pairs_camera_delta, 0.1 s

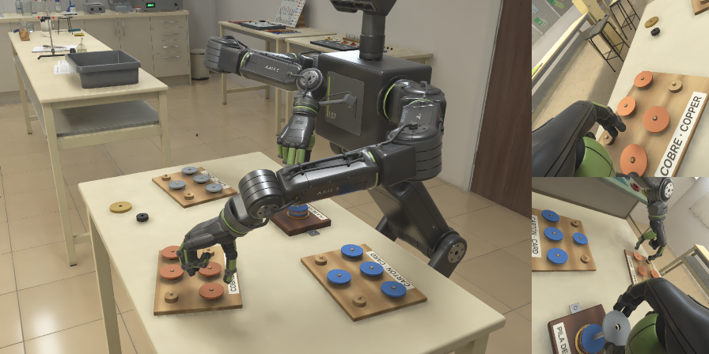R 84 -9 1239, -1 93 36, -39 33 -86, 41, tips 15 19 124, 23 75 125, 6 75 125, -10 41 60, -21 41 54. L -105 179 971, -4 91 42, 92 19 -33, 56, tips 15 -11 124, 23 -82 126, 7 -82 125, -10 -40 66, -21 -39 60. Base. Camera 605, 0 -92 -39

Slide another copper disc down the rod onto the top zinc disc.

R: position x=-2 y=+4 z=+1 grip=-15 thumb thumb_x=+0 thumb_y=+3 thumb_z=+0 index index_x=+0 index_y=-3 index_z=+0 middle middle_x=+0 middle_y=-1 middle_z=+0 ring ring_x=+0 ring_y=+0 ring_z=+0 little little_x=+0 little_y=+0 little_z=+0 | L: position x=+0 y=+0 z=+0 grip=+1 thumb thumb_x=+0 thumb_y=+0 thumb_z=+0 index index_x=+0 index_y=+0 index_z=+0 middle middle_x=+0 middle_y=+0 middle_z=+0 ring ring_x=+0 ring_y=+0 ring_z=+0 little little_x=+0 little_y=+0 little_z=+0 | base forward=+0 left=+0 turn_left=+0.0
